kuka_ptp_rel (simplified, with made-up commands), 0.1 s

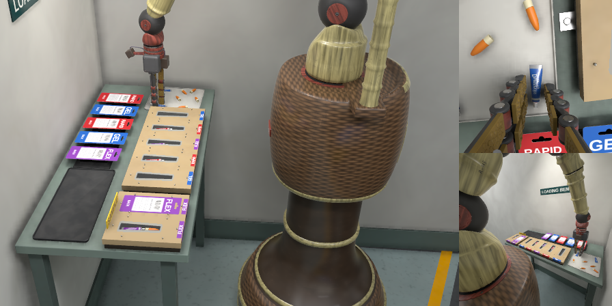R joints 22 34 39 79 0 28 165, 573 -222 23, -1 0 -100, 13 99 0, 23. Torso joints 237. Camera 339 1397 871, -1 -84 -54, -100 -1 3

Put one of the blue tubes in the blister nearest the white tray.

GRIP(12.8)
